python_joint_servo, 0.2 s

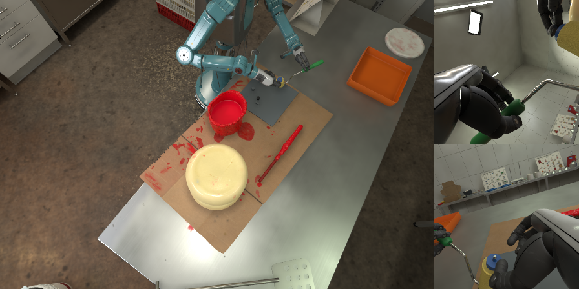R joints -32 33 27 133 45 -36 64, 396 -349 129, 56 63 -54, 76 -64 5, 17, tips 17 25 106, 17 70 108, 6 44 71. L joints 39 -12 -53 54 -5 25 -2, 524 -234 136, 70 -66 -26, 15 50 -85, 16, tips 16 -29 124, 22 -60 125, 4 -60 125. Torso joints 369. Base. Camera 337 -1195 1160, -9 35 -93, 94 35 4
right.servo_j([-0.556, 0.584, 0.472, 2.314, 0.790, -0.622, 1.113])
right.gripper.move(0.017)
right.move_thumb(0.017, 0.025, 0.106)
right.move_index(0.017, 0.070, 0.108)
right.move_middle(0.006, 0.044, 0.071)
left.servo_j([0.676, -0.203, -0.928, 0.951, -0.086, 0.440, -0.031])
left.gripper.move(0.016)
left.move_thumb(0.016, -0.029, 0.124)
left.move_index(0.022, -0.060, 0.125)
left.move_middle(0.004, -0.060, 0.125)
torso.move(0.369)
base.move(0.000, 0.000, 0.000)

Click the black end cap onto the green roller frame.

right.servo_j([-0.617, 0.714, 0.521, 2.318, 0.794, -0.705, 1.053])
right.gripper.move(0.019)
right.move_thumb(0.017, 0.024, 0.106)
right.move_index(0.017, 0.071, 0.108)
right.move_middle(0.006, 0.044, 0.074)
left.gripper.move(0.001)
left.move_thumb(0.018, -0.050, 0.117)
left.move_index(0.021, -0.046, 0.120)
left.move_middle(0.005, -0.052, 0.121)
